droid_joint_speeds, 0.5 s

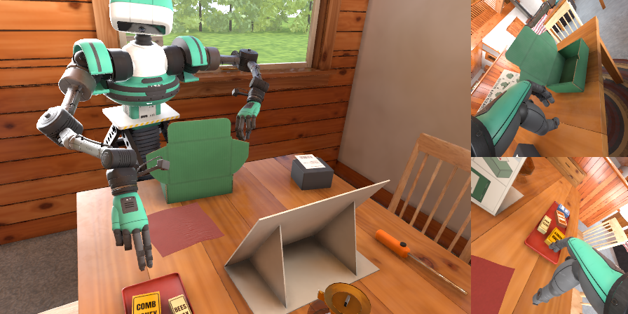R joints 63 38 -45 64 37 -62 32, 693 -344 69, 0 0 -100, 97 -26 0, 96, tips 15 -12 123, 24 105 124, 6 106 125, -10 40 67, -21 39 60. L joints 59 86 -61 124 107 -40 -48, 438 211 144, 22 -11 -97, -33 93 -18, 31, tips 15 -24 125, 23 -70 125, 7 -70 125, -10 -40 66, -21 -39 60. Torso joints 222. Base. Camera 1284 -562 607, -68 59 -44, 64 77 4

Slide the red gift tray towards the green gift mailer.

[0.02, -0.04, 0.00, -0.07, -0.01, 0.02, -0.02, 0.00, 0.000, 0.000, 0.000, 0.000, 0.000, 0.000, 0.000, 0.000, 0.000, 0.000, 0.000, 0.000, 0.000, 0.000, 0.000, 0.00, 0.00, 0.00, 0.00, 0.00, 0.00, 0.00, 0.67, 0.000, 0.000, 0.000, 0.000, 0.000, 0.000, 0.000, 0.000, 0.000, 0.000, 0.000, 0.000, 0.000, 0.000, 0.000, 0.000, 0.000, 0.000, 0.000]
